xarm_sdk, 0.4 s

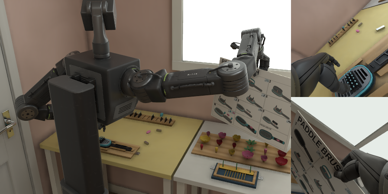R 557 -402 1282, 0 0 -100, 100 0 0, 0, tips 12 30 104, 16 42 105, 4 41 102, -11 37 102, -23 41 92. L 238 307 871, 1 -1 -100, -95 -33 -1, 38, tips 13 -5 104, 13 -74 106, 5 -37 62, -8 -34 55, -18 -33 49. Base. Camera -708 -958 1758, 66 64 -40, 68 -73 -4
right.set_servo_cartesian([557.3, -402.4, 1282.5, 179.7, 0.1, 90.0])
right.set_gripper_position(0)
right.move_thumb(12.1, 30.3, 104.3)
right.move_index(16.1, 42.0, 105.3)
right.move_middle(3.7, 41.1, 102.5)
right.move_ring(-11.1, 37.4, 101.6)
right.move_little(-23.4, 41.3, 91.6)
left.set_servo_cartesian([237.9, 306.7, 871.5, -179.7, -0.7, -71.0])
left.set_gripper_position(399)
left.move_thumb(12.8, -4.8, 104.4)
left.move_index(12.6, -73.7, 105.6)
left.move_middle(5.1, -36.8, 62.5)
left.move_ring(-8.2, -34.1, 55.0)
left.move_little(-18.1, -33.0, 48.6)
base.move(0.0, 0.0, 0.0)

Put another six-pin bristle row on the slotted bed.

right.set_servo_cartesian([558.3, -401.6, 1283.1, 179.7, 0.2, 90.0])
right.move_thumb(12.0, 45.3, 98.5)
right.move_index(16.3, 32.2, 101.7)
right.move_middle(3.8, 39.8, 101.8)
right.move_ring(-10.3, 35.4, 100.9)
right.move_little(-23.3, 41.2, 91.5)
left.set_servo_cartesian([339.9, 321.5, 875.7, -179.8, -0.6, -70.8])
left.set_gripper_position(402)
left.move_thumb(12.8, -4.5, 104.4)
left.move_index(12.6, -74.4, 105.5)
left.move_middle(5.1, -36.9, 62.6)
left.move_ring(-8.2, -34.1, 54.8)
left.move_little(-18.1, -33.1, 49.4)
base.move(0.1, 0.2, 0.0)
